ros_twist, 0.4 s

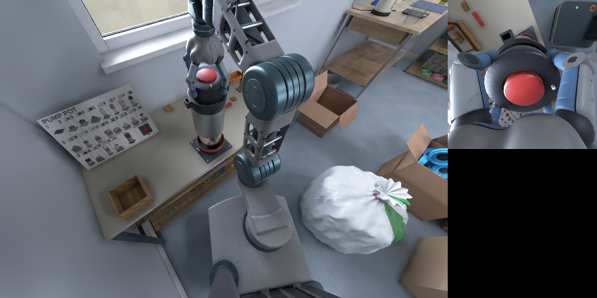R 521 141 443, 11 4 -99, -74 67 -6, 124, tips 0 -71 158, 72 0 158, 0 72 158, -71 0 158. Base. Camera 10 153 787, 53 -8 -84, -14 -99 0

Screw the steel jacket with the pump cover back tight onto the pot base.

twist: {linear: {x: 0.044, y: 0.015, z: -0.083}, angular: {x: -0.06, y: 0.16, z: 0.00}}
gripper: {position: 0.109}
thumb: {thumb_x: 0.000, thumb_y: 0.000, thumb_z: 0.000}
index: {index_x: 0.000, index_y: 0.000, index_z: 0.000}
middle: {middle_x: 0.000, middle_y: 0.000, middle_z: 0.000}
ring: {ring_x: 0.000, ring_y: 0.000, ring_z: 0.000}
cmd_vel: {linear: {x: 0.000, y: 0.000}, angular: {z: 0.000}}
